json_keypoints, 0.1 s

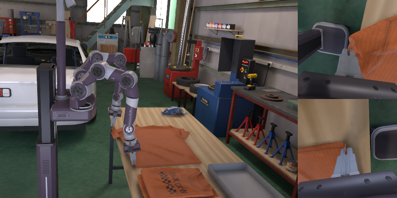R 361 -297 853, 18 0 -98, -98 0 -18, 3. L 291 218 889, -14 0 -99, 99 -5 -14, 3. Base. Camera 56 -1736 1654, 24 93 -27, 97 -23 7
{"right": {"points": [339.6, -297.5, 970.9, 372.5, -297.5, 855.0, 350.1, -297.5, 850.9]}, "left": {"points": [308.0, 217.7, 1007.7, 302.8, 217.4, 887.2, 280.1, 218.5, 890.4]}, "base": [0.0, 0.0, 0.000]}

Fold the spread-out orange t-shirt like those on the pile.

{"right": {"points": [341.6, -297.2, 971.7, 372.4, -297.4, 855.3, 352.6, -297.4, 851.8]}, "left": {"points": [310.4, 217.8, 1009.9, 304.4, 217.2, 889.6, 283.9, 218.2, 892.4]}, "base": [0.1, 0.0, 0.000]}
